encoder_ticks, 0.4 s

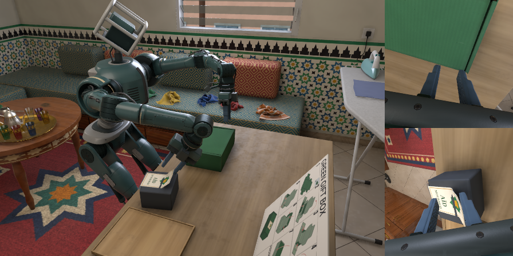R joints 109 40 -123 61 -66 115 -88, 464 -381 118, -56 -12 -82, 80 18 -57, 38. L joints 102 10 -93 65 102 -84 56, 562 2 152, 10 -16 -98, -3 99 -16, 31. Torso joints 288. Base. Camera 865 -1139 725, -34 82 -47, 93 37 -2
3290,2502,648,2745,1302,3351,1051,38,3213,2167,990,2783,3209,1092,2690,31,288,0,0,2048

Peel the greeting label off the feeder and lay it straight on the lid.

3262,2458,614,2640,1317,3364,998,22,3213,2167,990,2783,3209,1092,2690,31,288,0,0,2048
